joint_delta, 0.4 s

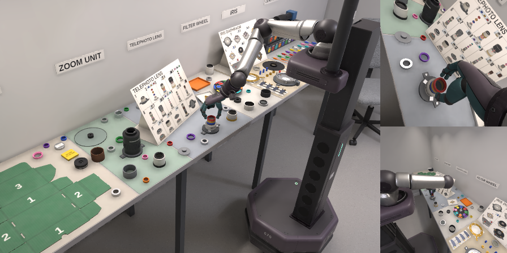R joints 4 103 59 101 27 -55 -91, 395 361 82, 1 -1 -100, 77 64 0, 45, tips 14 16 125, 24 76 125, 7 76 125, -10 42 56, -22 41 51. Torso joints 910. Base. Camera -535 1549 1056, 55 -61 -57, -73 -69 3

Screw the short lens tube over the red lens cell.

R652419431618467643409520t501491500i500512500m500511500r500498507l501498506 B500500500
